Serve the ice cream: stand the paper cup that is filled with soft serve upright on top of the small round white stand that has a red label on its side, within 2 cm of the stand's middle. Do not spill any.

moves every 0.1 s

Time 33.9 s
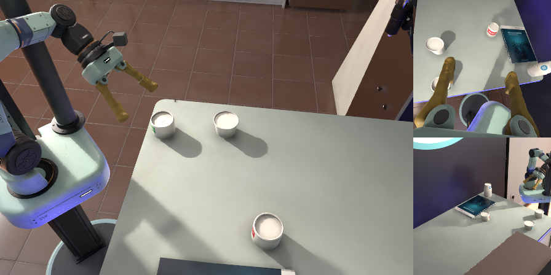C550 R466634385566565463455495411100e400590364

hold
R504503502500499500500
R510508507500497500500
R519515514501494500500
R528521521501490500500
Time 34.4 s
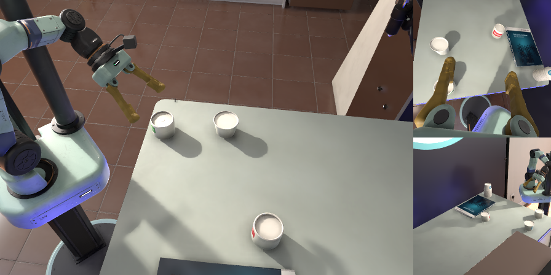C550 R472638389568566468461496408100e402591366

R533526525501486501500
R535527528502484501500
R536527528502483500500
R535527528502483500500
R535528528503483500500
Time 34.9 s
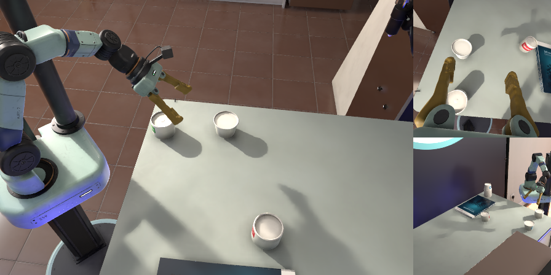C550 R491653403573568488487497401100e412594376

R536528527503483500500
R533527523502484500500
R530525519502487500500
R523519513501490500500
R515513508501494499500
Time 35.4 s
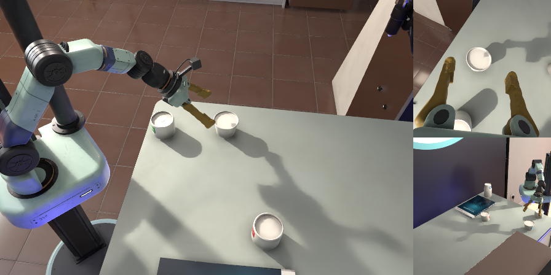C550 R506666413572569506509499400100e426603382

R508507505501496499500
R504503503
R502500501
hold
hold
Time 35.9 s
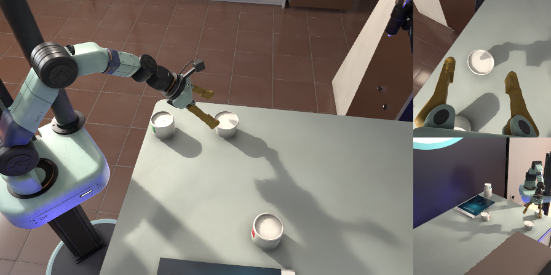C550 R508668414573568508511500401100e428604382

R509509501
R518520502
R525527503
R526528503
R521523503
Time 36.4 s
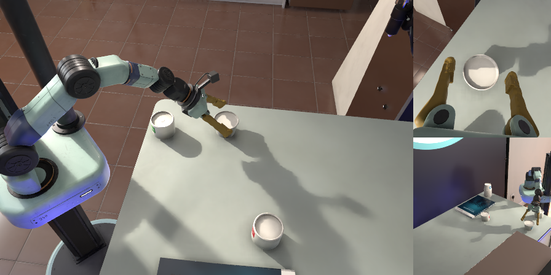C550 R518679415572569508511500401100e436614386

R514515502
R507507501
R503502500
hold
R500500500500500500467
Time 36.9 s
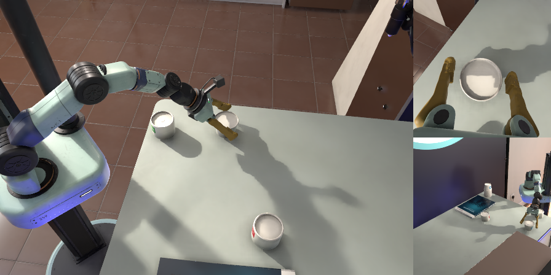C550 R521682416573568508511500401100e439619387

hold
hold
hold
hold
hold
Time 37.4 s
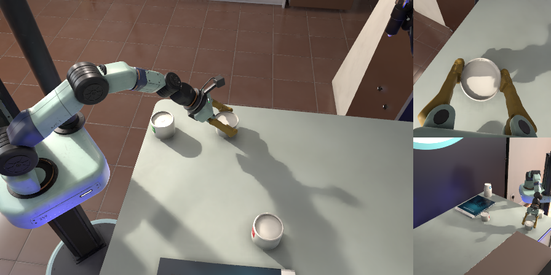C550 R521682416573568508511500401068e439619387

hold
hold
R500492499
R500484498500501500500
R501473494501502500500
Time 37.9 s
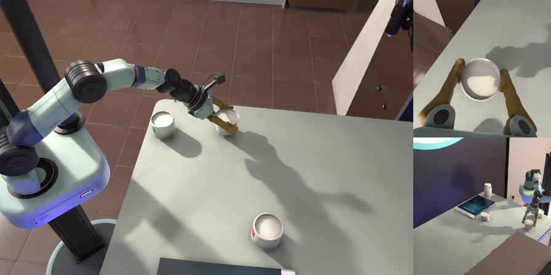C550 R521678415573568508510500401067e438618386

R502466489500502500500
R503469486500502500500
R503478486500502500500
R502489491
hold
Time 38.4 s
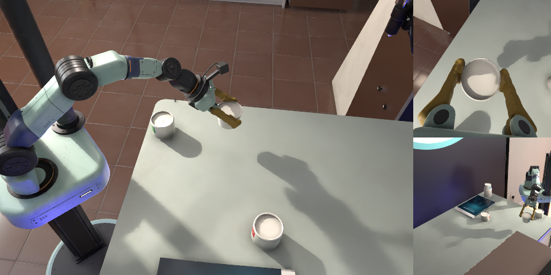C550 R522666410573568506508500400067e436612382

hold
hold
R502497492500501499500
R504494483500503499500
R507492471500505500500
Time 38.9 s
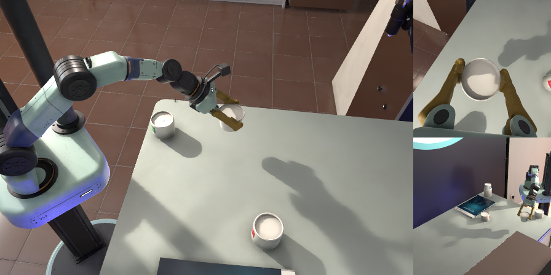C550 R524665405573568504505500400067e436611381

R509492461500507500500
R511494453500509500500
R512496449500510500500
R512497447499510500500
R512498448499510500500
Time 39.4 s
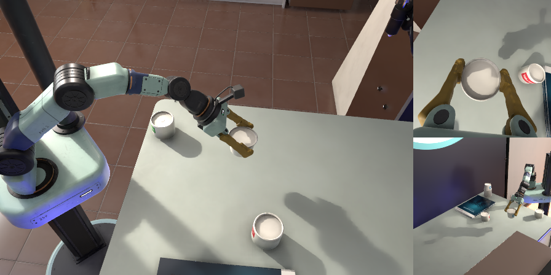C550 R530662379573568492489500401067e438610372

R512500450500510500500
R511500455500509500500
R508500467499506499500
R504500479499504499500
R502499489
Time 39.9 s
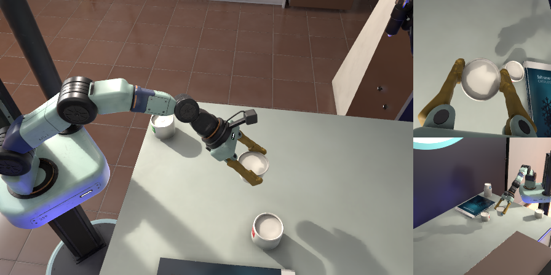C550 R534663361572568484478500402067e442612366

R501499495
hold
hold
hold
R503500488500502500500
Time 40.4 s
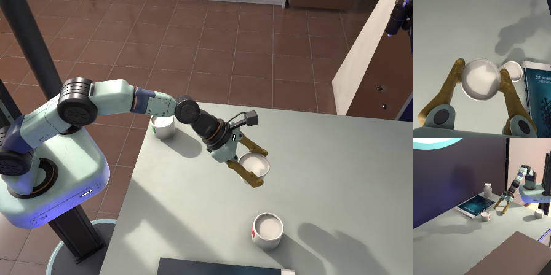C550 R534663360572568483477500403067e442613365

R506501473500504500500
R510503459500505500500
R512505450500506500500
R513506450500506500500
R511506456500506500500
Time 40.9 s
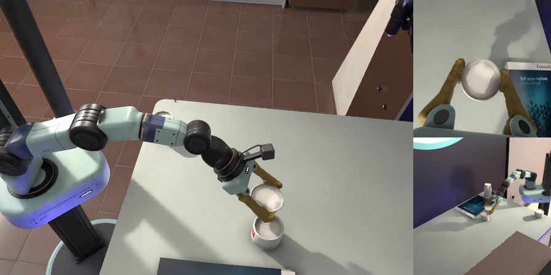C550 R540665338569568477468501405067e447622357

R508507469499504500500
R505508482499503500500
R502508492
R500507497
R500505499
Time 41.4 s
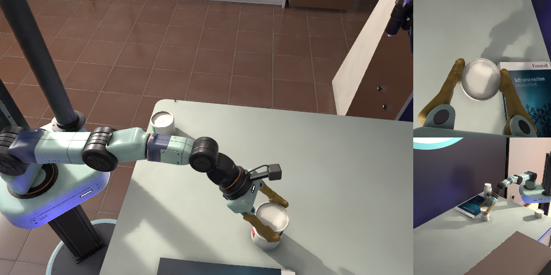C550 R542669331568568474465500406067e451634353

R500504500
R500503500
hold
hold
R500500500500500500532
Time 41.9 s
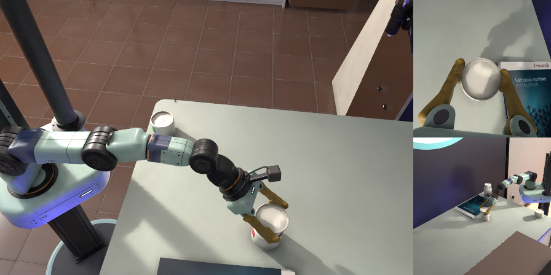C550 R542670331568568474465500406067e451633353

hold
hold
hold
R499500500
hold
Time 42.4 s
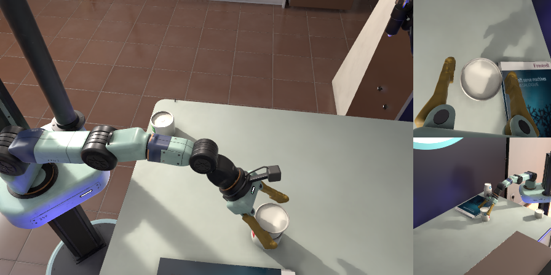C550 R542670331568568474465500406099e451633353

R496495501
R489487504
R481477507
R471467511
R468465511
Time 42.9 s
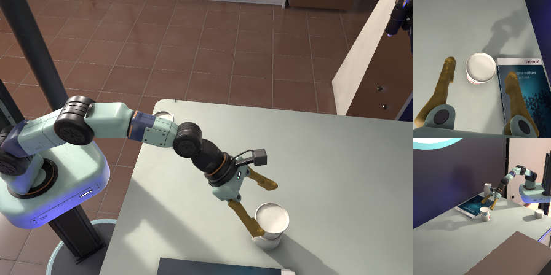C550 R533659334569568474465500406099e444615355

R473470509
R483481506
R493492503
hold
R500500499
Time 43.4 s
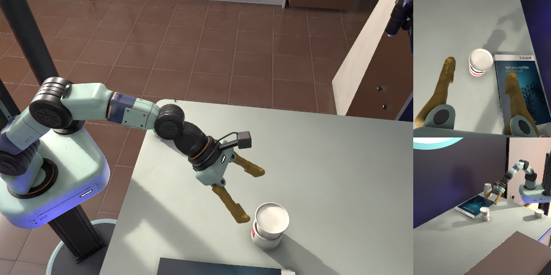C550 R527652337568568474465500406099e436605357

hold
hold
hold
hold
hold
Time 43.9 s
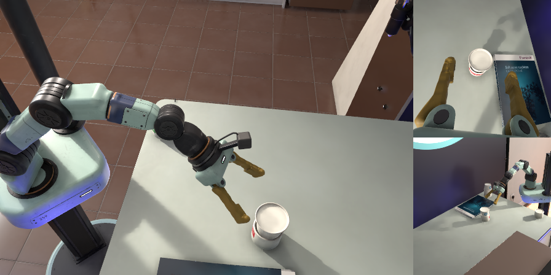C550 R527652336568568474465500406099e436606357

hold
hold
hold
hold
hold
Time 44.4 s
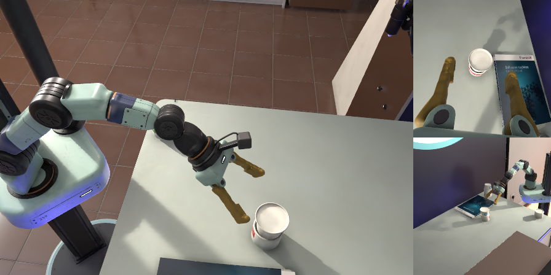C550 R527652336568568474465500406099e436606357

hold
hold
hold
hold
hold
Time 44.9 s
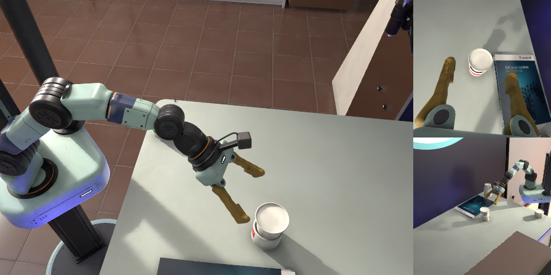C550 R527652336568568474465500406099e436606357

done
